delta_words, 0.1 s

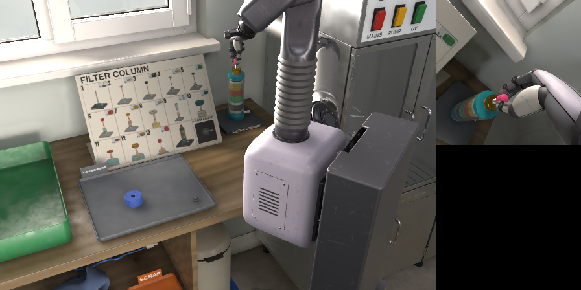R 59 570 1464, 0 100 0, -35 0 94, 9, tips 13 27 104, 20 48 105, 5 50 105, -8 37 47. Base. Camera 811, 0 53 85, 100 1 0

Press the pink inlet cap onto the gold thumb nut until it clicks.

R down 11 close 9t502520492i498491496m499488494r500500500 B500500500
